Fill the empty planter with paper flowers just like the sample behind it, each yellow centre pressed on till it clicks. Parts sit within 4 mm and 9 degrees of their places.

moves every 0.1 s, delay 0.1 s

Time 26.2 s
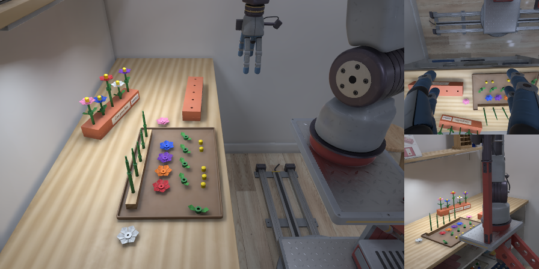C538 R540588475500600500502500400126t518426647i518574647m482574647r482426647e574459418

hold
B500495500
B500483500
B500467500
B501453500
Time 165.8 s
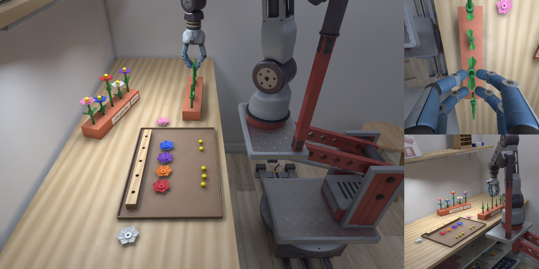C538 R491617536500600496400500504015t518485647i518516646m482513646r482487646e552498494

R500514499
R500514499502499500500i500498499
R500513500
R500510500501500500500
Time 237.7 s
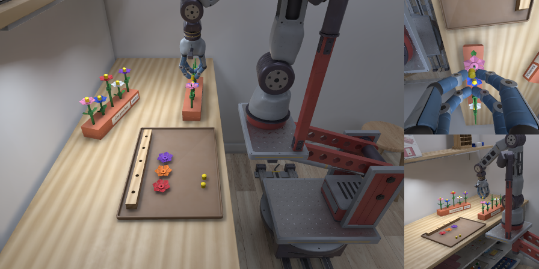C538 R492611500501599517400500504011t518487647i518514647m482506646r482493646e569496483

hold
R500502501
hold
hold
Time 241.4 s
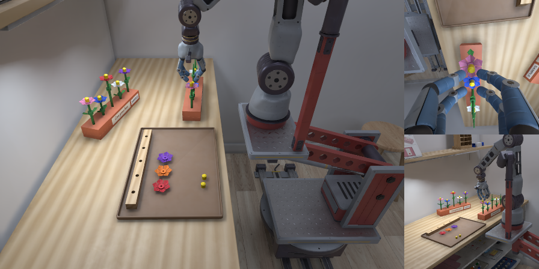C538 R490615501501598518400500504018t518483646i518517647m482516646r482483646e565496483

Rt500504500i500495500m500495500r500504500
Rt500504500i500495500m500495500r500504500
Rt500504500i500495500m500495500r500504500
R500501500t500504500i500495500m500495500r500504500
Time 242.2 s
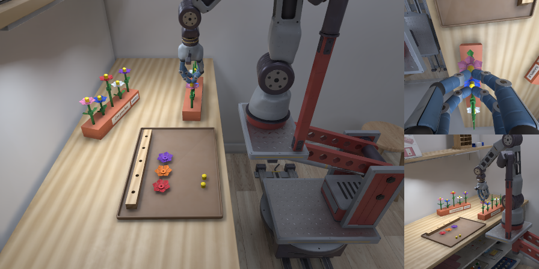C538 R490617501501598518400500504000t518492646i518508647m482506647r482492647e563496484

R500510500i500490495m500491496r500508496
R500512500i500489495
R501513501t501505498m500491496r500508496
R502513501t501504499i500489496m500492496r500507497
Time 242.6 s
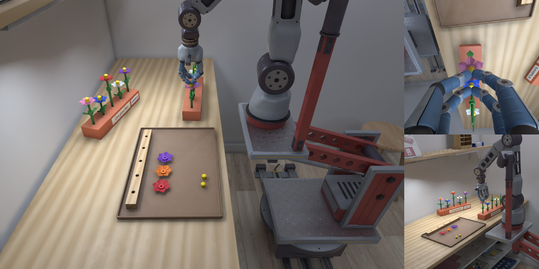C538 R490618501500599517400499504000t518493645i518509647m482505646r482493646e562496484

R502512501
R502508501
R502503501
R502500501
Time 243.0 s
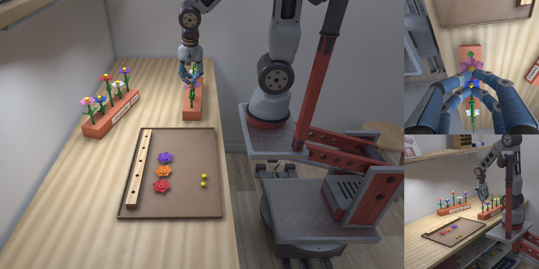C538 R490618501500599516400499504000t518493645i518509647m482505646r482493646e562496484

R501498501
R500498500t500505498i500488495m500491496r500508496
R500499500t500506497i500487494m500490495r500509495
Rt500508497i500486494m500489495r500511495
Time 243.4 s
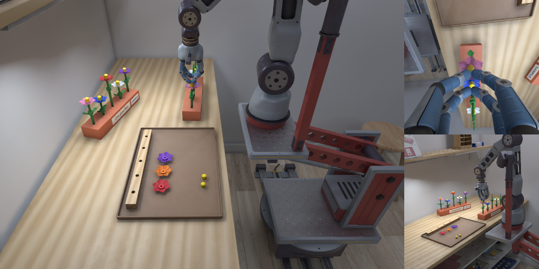C538 R490617501501598517400500504000t519492646i518507647m482505646r482493646e563496484

Rt500508496i500485493m500487494r500512495
Rr500512495
R500497500t500501498i500494496m500496497r500504497
R500495500t500487500i500511499m500514500r500488500
R500493500t500478501i500523500m500525501r500477501
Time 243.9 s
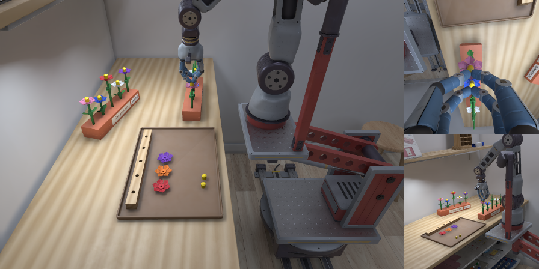C538 R490616501500598518400500504000t518492646i518506646m482505646r482493646e564496484

R500492499t500479501i500525501m500525501r500477501
R499489497i500517501
R498489494500499500500
R496493486499498500500
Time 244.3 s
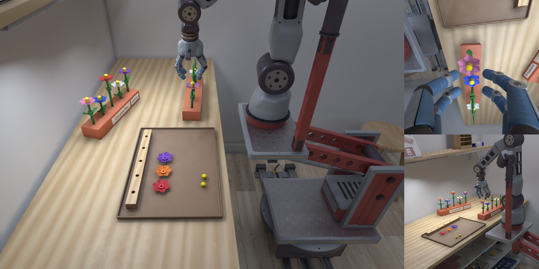C538 R490612500500598518400500504043t518470646i518529647m482529647r482470646e566496483

R493498477499498500500
R491505468498496500500
R489511462497494500500
R488516457497492500500
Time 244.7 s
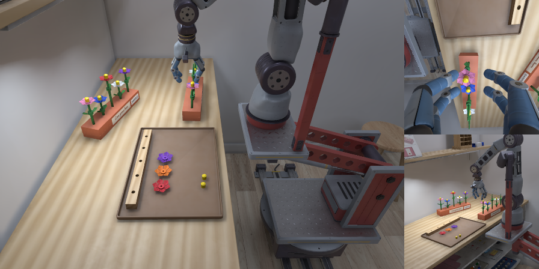C538 R487612489499599516400500499045t518469646i518531647m482531647r482469646e565496483

R487518455496492500500
R487519454496492499500
R486521454496492499500
R487522455496491500500
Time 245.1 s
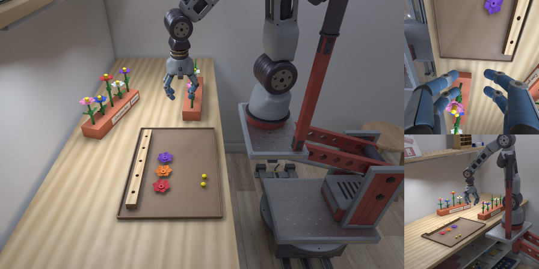C538 R481620470499599511401501487045t518469646i518531647m482531647r482469646e554497481

R487523456495491500500
R487523456495491500500
R487524456496492499500
R487525457496492499500
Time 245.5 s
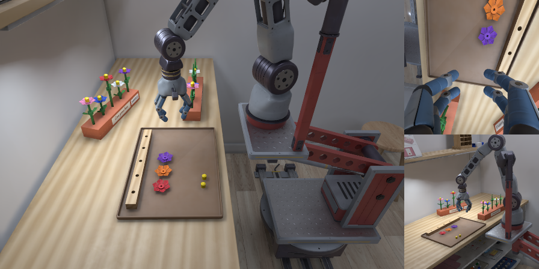C538 R476630450499600506403500474045t518469646i518531647m482531647r482469646e540500473

R488526459496492499500
R490525465497493500500
R491524471497495500500
R493521479498497500500
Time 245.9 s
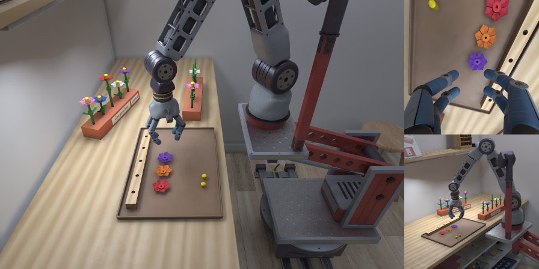C538 R471641434500600502407500464045t518469646i518531647m482531647r482469646e527506463

R496518486499498500500
R498513492
R499509497
R500504499
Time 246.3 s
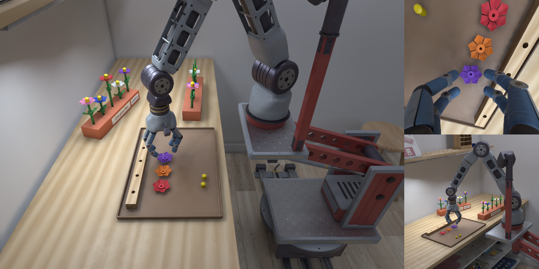C538 R469648428500600500408500462045t518469646i518531647m482531647r482469646e520511457

R500501500
hold
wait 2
R500506501
R501513501500500499500
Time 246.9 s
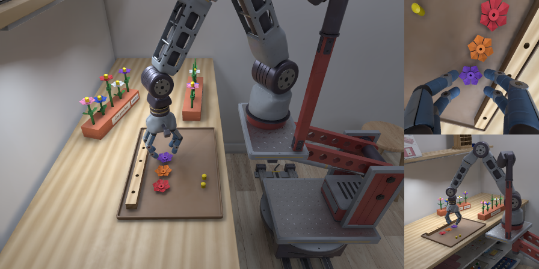C538 R469648428500600500408500462045t518469646i518531647m482531647r482469646e519511457

R501516501
R501516500
R500513500
R500509500
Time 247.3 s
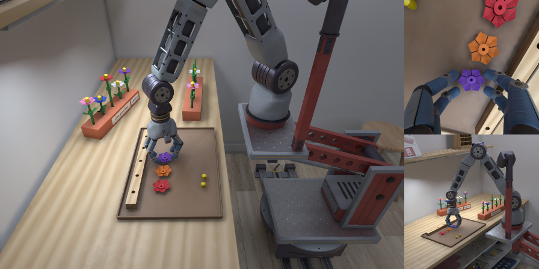C538 R470655428501600500408501462045t518469646i518531647m482531647r482469646e515514455

R500504500
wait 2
Rt500501500i500498500m500498500r500501500
Rt500504500i500495500m500495500r500505500
Ri500495500r500508500
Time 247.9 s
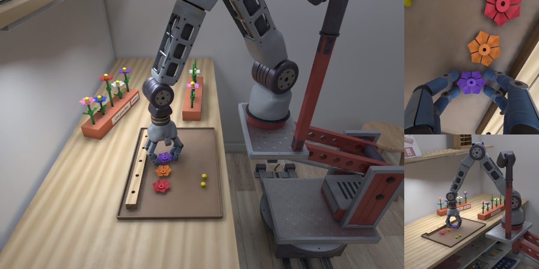C538 R469657428500600500408501462044t518470646i518530647m482530647r482469646e513515454

Rt500505500i500495500m500495500r500504500
Rt500504500i500495500m500495500r500504500
Rt500504500i500496500m500495500r500504500
Rt500501500i500498500m500499500r500501500
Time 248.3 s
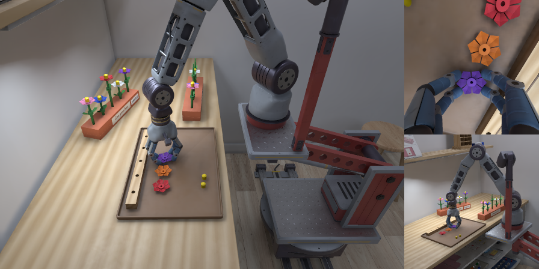C538 R469657428500600500408501462034t518475646i518524647m482525647r482475646e514515454

hold
Ri500499499
hold
R500499500
R500496500
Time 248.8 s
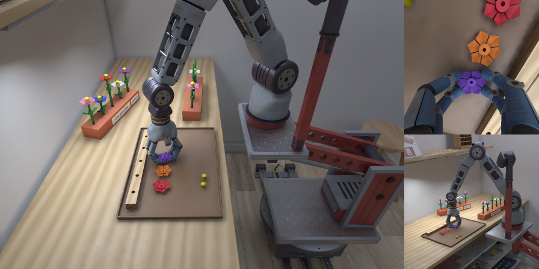C538 R469657428501600500408501462033t518475647i518524646m482525647r482475647e514515454

R500492501
R499487503
R498484507
R496482516
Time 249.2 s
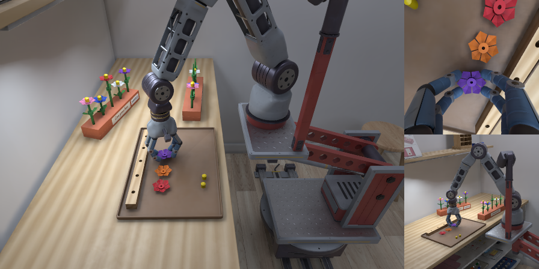C538 R469653429500600500408500462033t518475647i518524646m482525647r482475646e516514455

R495481527
R494479537500499500500
R494478543
R495478547
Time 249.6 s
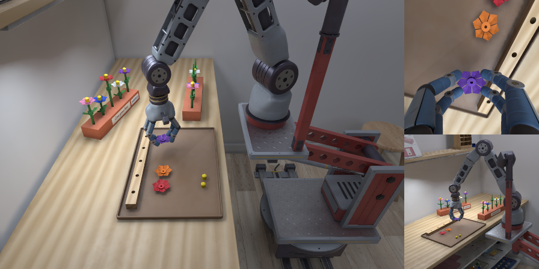C538 R467644442500600500408500461033t518475647i518524646m482525647r482475646e520509463

R495478549500499500500
R496479550
R498479550501499500500
R500480550501499500500
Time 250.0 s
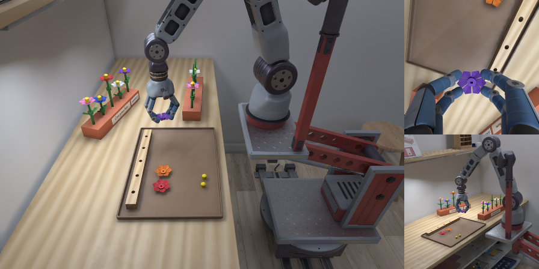C538 R465635463500600499408500460033t518475647i518524646m482525647r482475646e528504475

R501480550501499500500
R502481550501499500500
R503481550501498500500
R504482551i500498500m500498500r500502500
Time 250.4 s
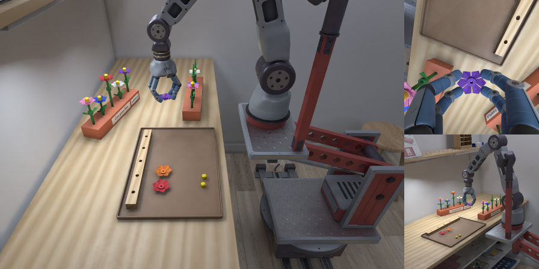C538 R466626485500600499409500458033t518475647i518524646m482525647r482475646e535501483

R505483551
R507484551501499500500
R509484550
R510484550500499500500
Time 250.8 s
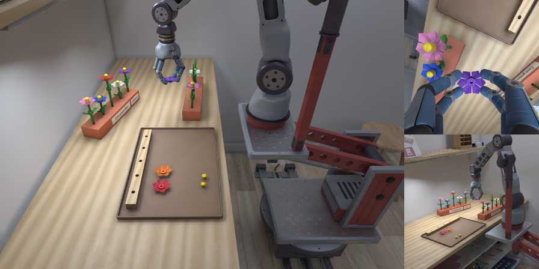C538 R469619507500600500410500457032t518475647i518524647m482524647r482476647e541500489

R511486551500499500500
R513488551501499500500
R515489550501499499500
R516490550501499499500
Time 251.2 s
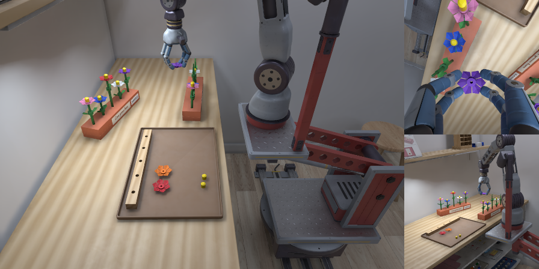C538 R474613529500600499411499455032t518475647i518523647m482524647r482476647e545499494

R517492550501499500500
R518494550501499500500
R519497548
R519500543500499500500
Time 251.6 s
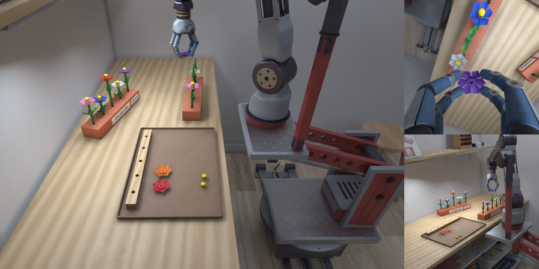C538 R481609551500600499411500454032t518475647i518523647m482524647r482476647e545500499

R518503537
R515507529
R511508521
R507509512
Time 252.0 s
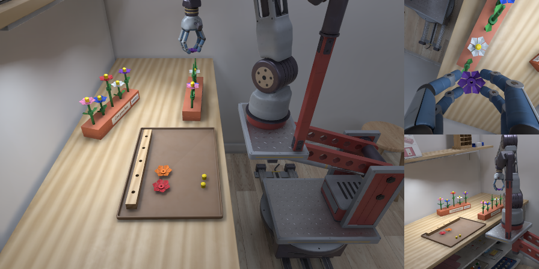C538 R488611565499600499412499453032t518475647i518523647m482524647r482476647e545501506

R503507506
R501504502
hold
hold
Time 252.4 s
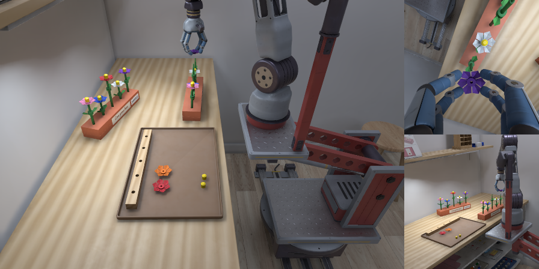C538 R490614568500600499412499453032t518475647i518523647m482524647r482476647e544502509

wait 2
R500501498
R501503497
R503504495
R504504494
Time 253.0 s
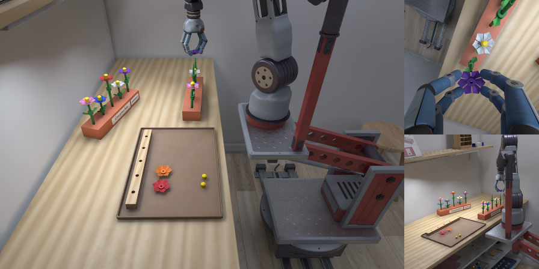C538 R490614567500600500412499453032t518475647i518523647m482524647r482476647e544502508

R503504494
R502504495
R502503497
R501504498
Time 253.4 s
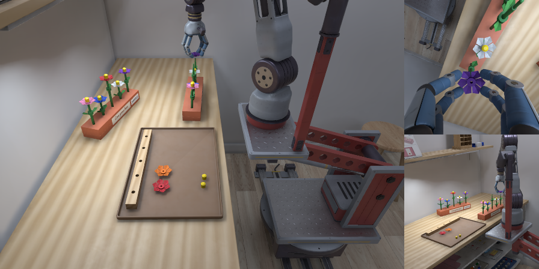C538 R491616565500600500412499453032t518475647i518523647m482524647r482476647e545501507

R500505499
R500505500
R500505500
R500506500
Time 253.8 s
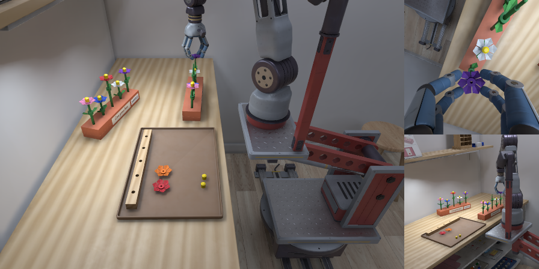C538 R492618564500600499412499453032t518475647i518523647m482524647r482476647e544502508

R500507500
R500508500
R500507500
R500506500
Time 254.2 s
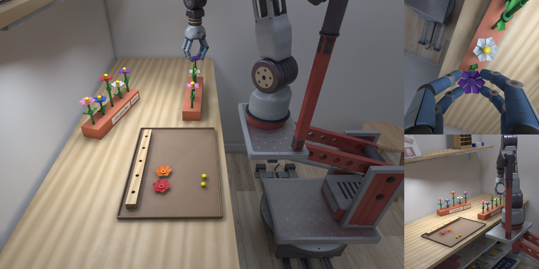C538 R492621564500600499412499453032t518475647i518523647m482524647r482476647e543502509

hold
R500501500
hold
hold
Rm500500499r500500499
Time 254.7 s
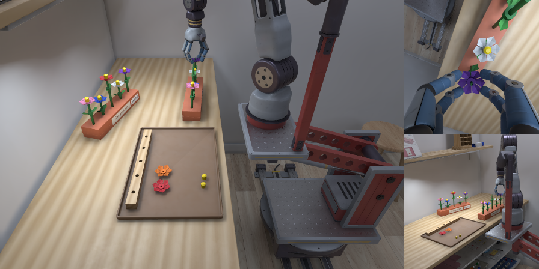C538 R492622564500600500412499453032t518475647i518523647m482524647r482476647e542503510

R500499500t500498500i500503500m500503500r500498500
Rt500496500i500506500m500505500r500495500
R500498500t500495500i500507500m500506500r500494500
R500495500i500505500
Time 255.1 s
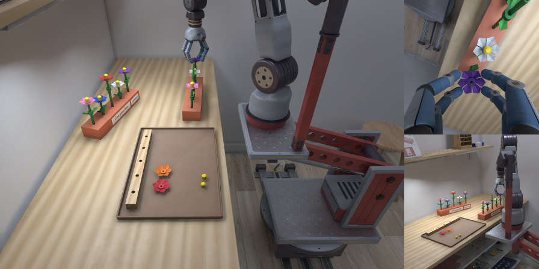C538 R492622564500600499412499453038t518472647i518526647m482527647r482473646e543503510

R500491500
R500487498r500499500
R499484495
R497481486
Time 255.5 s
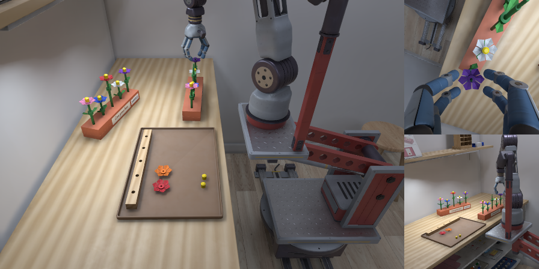C538 R492618564500600499412499453044t518470647i518530647m482530646r482470646e544502508

R495481475501501500500
R494482463501502500500
R494484455501504500500
R495487449501505501500
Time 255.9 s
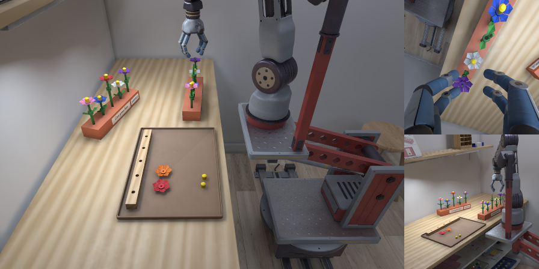C538 R490610551500600501411500455044t518470647i518530647m482530646r482470646e549499499

R497492446501505501500
R498496445501505501500
R499500445501506501500
R501503445501506501500
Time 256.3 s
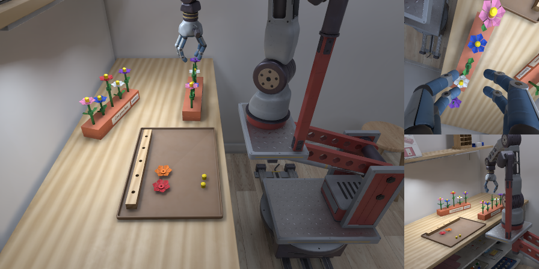C538 R488607528498600504407500463044t518470647i518530647m482530646r482470646e559497488

R503505446501506500500
R504508446501506500500
R504510446501506501500
R505511446501505501500
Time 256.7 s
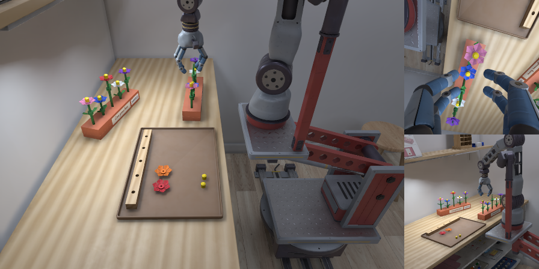C538 R490609505498600507404500471044t518470647i518530647m482530646r482470646e567496483

R506513446501505501500
R506515447501506500500
R507516447501506500500
R507517447501505500500
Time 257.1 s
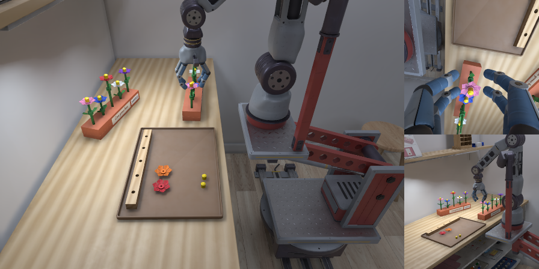C538 R492615482498599510402500480044t518470647i518530647m482530646r482470646e569496483

R508518448500505500500
R508519448500506500500
R508520448501506501500
R508521449501506500500
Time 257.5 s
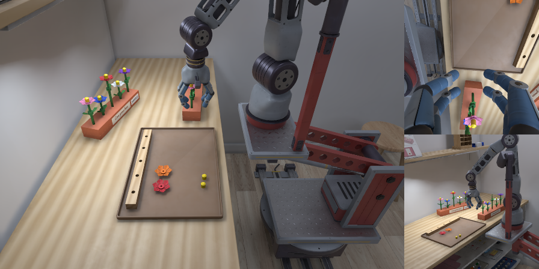C538 R496623460499599513401500488044t518470647i518530647m482530646r482470646e561497481

R508521449501506500500
R508522449501506500500
R509522449501505500500
R508523449501505500500
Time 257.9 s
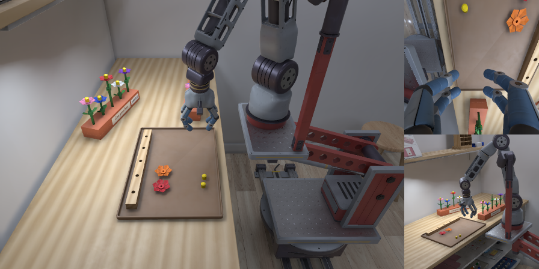C538 R500632438499599516400500496044t518470647i518530647m482530646r482470646e549499470

R507523451501505499500
R506522456500504499500
R505520462
R504518470499501500500
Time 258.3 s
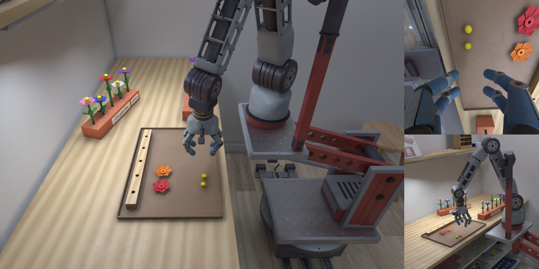C538 R503641418501598518400500502044t518470647i518530647m482530646r482470646e540504453

R502516478500501500500
R501512487
R501509494
hold
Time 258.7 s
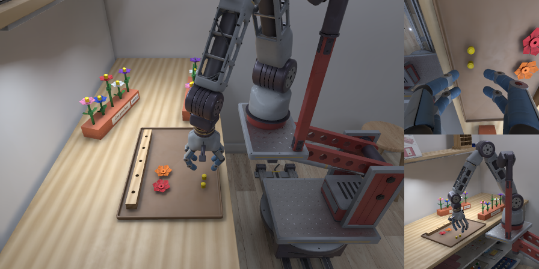C538 R504647410501598518400500503044t518470647i518530647m482530646r482470646e536509443

hold
hold
hold
hold
R500506501t500503500i500497500m500497500r500503500
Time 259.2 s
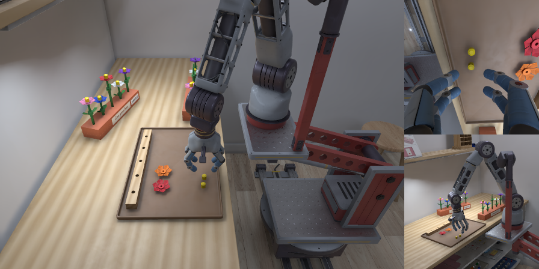C538 R504647410501598518400500503044t518470647i518530647m482530646r482470646e536509443

R500513502499501500500t500505500i500495500m500495500r500507500
R501516501t500505500r500505500
R501516501t500505500i500495500m500495500r500504500
R501513501t500505500i500495500m500495500r500504500
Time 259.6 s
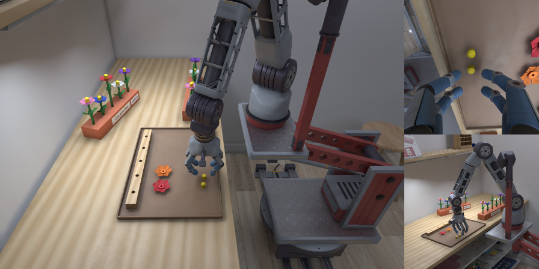C538 R504653410501599517400500504035t518475647i518526647m482526646r482475646e534511440

R500508501t500504500i500495500r500504500
R500504500t500503499i500496499m500496499r500504499
Rt500504499i500495499m500495499r500505499
Rt500499500i500499500m500501500r500499500
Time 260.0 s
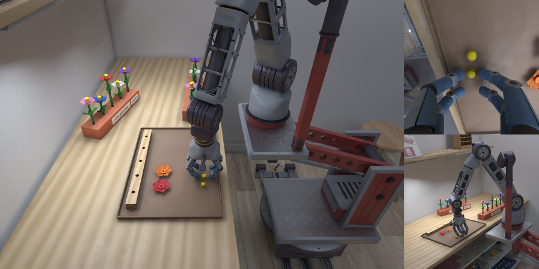C538 R504656410501599517400500504025t518480646i518521646m482521646r482479646e532513438

Rt500502499i500496499m500497499r500503499
Rt500500501i500500501m500500501r500499501
Rt500503501i500497501m500497501r500503501
Rt500503501i500497501m500497501
Rt500505500i500495500m500496500r500504500
Rt500505500i500494500m500495500r500505500
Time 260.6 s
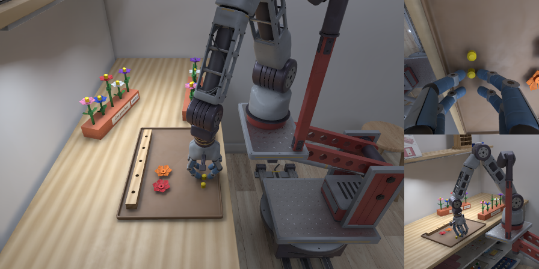C538 R504656410501599517400500504019t518482647i518517647m482518647r482482647e532513438

Rt500505500i500495500m500495500r500505500
Rt500500499i500499500m500495500r500505500
Rt500499499i500500499m500495500r500505500
Rm500495500r500505500
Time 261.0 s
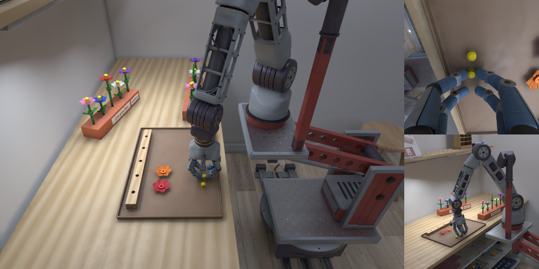C538 R504656410501599517400500504012t518486647i518514647m482513647r482487647e532513438

Rm500495500r500505500
Rm500495500r500505500
Rm500498500r500503500
Rt500503499i500494498m500495498r500505498
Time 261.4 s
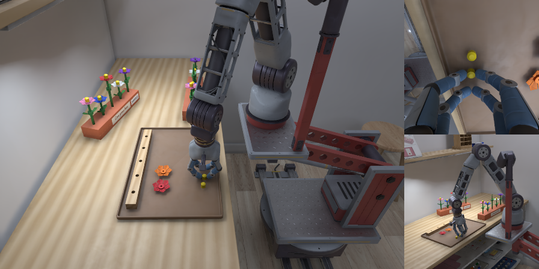C538 R504656410501599517400500504014t518484646i518514647m482507647r482492647e532513438

Rt500504499
hold
hold
R500499500
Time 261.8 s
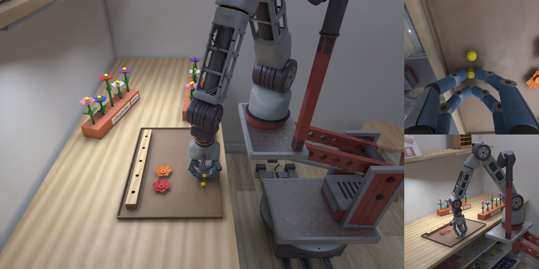C538 R504656410501599517400500504012t518485646i518513646m482506647r482493646e532513438

R500496500
R500492500
R499488503
R497485507
